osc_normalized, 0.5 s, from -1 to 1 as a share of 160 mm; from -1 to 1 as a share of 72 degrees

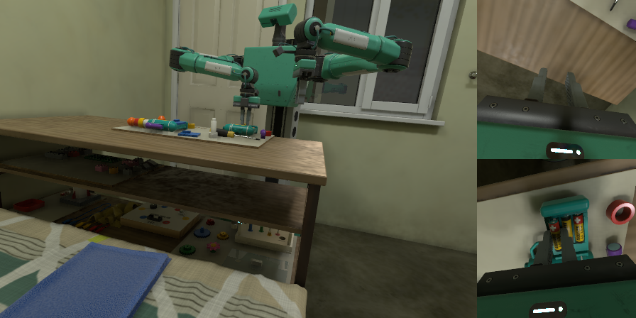R 431 45 812, 1 0 -100, -25 97 0, 13. L 599 340 930, -1 0 -100, -87 -50 1, 30. Camera 1447 623 921, -84 -49 -23, -52 85 8

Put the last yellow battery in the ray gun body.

[0.000, 0.006, 0.000, 0.000, 0.000, 0.000, 0.48, 0.000, 0.000, 0.000, 0.000, 0.000, 0.000, 0.45]
